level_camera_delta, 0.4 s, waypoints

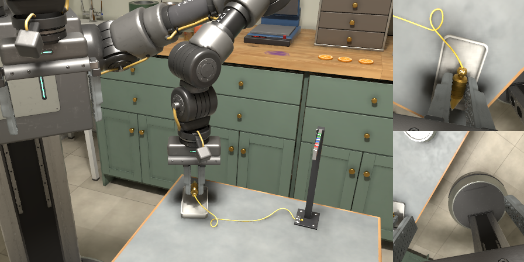R -210 245 544, 0 100 0, -92 0 -40, 110. L -4 506 746, 0 100 0, -100 0 1, 17. Camera 555, 0 44 90, 100 0 0

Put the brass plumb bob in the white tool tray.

R500500500 L501508500500502500483
